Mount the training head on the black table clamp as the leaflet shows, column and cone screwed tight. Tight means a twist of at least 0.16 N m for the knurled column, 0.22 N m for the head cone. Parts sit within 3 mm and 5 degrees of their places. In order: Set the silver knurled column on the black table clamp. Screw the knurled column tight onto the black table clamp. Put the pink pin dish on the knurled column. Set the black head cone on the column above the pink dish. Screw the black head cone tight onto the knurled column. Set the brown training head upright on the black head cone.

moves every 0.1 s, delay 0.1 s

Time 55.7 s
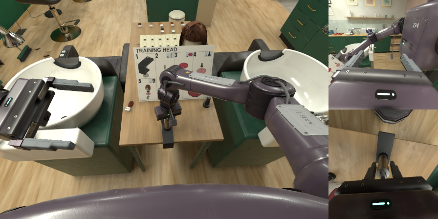C558 R505673341500600500404500470040e567580307 L463565288600507495494507400110e383592220 E497557

R501499499501488500500
R501499499501467500500
R502500499500453500500
R501499499500448500500
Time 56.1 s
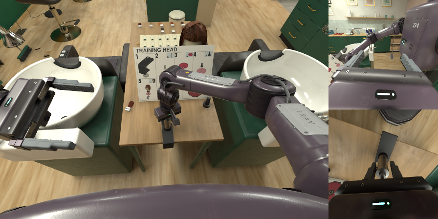C558 R505673341500600500419500441040e566578308 L463565288600507495494507400110e382592220 E497557

R501499499500448500500e495485506
R501499499500448500500
R501499499500448500500
R501499499500448500500
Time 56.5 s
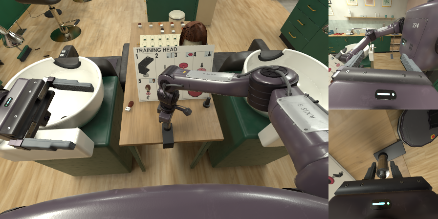C558 R505672341500600500486500401040e565572311 L463564288600507495494507400110e382592220 E497557

R501499499500448500500
R501499499500448500500e492484504
R501499499500448500500
R501499499500448500500
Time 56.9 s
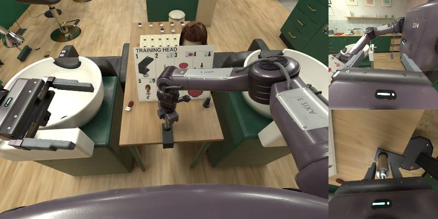C558 R505673341500600500561500421040e562566312 L463565288600507495494507400110e382592219 E497557

R501500499500448500500
R501499499500448500500e489485503
R501499499500448500500
R501499499500448501500
